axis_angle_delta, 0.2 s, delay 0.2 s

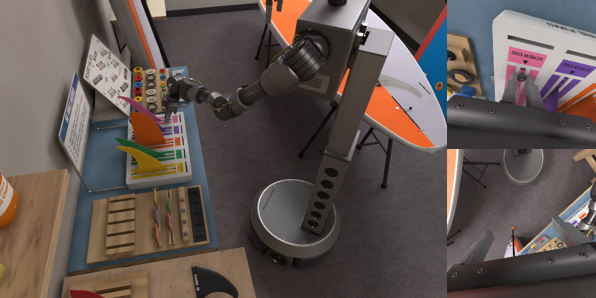R 304 -96 507, 0 0 -100, 0 100 0, 110. L 690 225 45, 28 21 -94, -60 80 0, 16. Base. Camera -126 1165 1105, 32 -60 -73, -89 -46 -1

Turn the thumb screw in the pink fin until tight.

right position: -0.2 0.0 0.0; rotation: 0.09 -0.99 -0.08 0.1
left position: 0.7 -0.2 0.0; rotation: 0.66 0.59 0.46 0.2; gripper: 1.5
base: 0.0 0.0 0.0
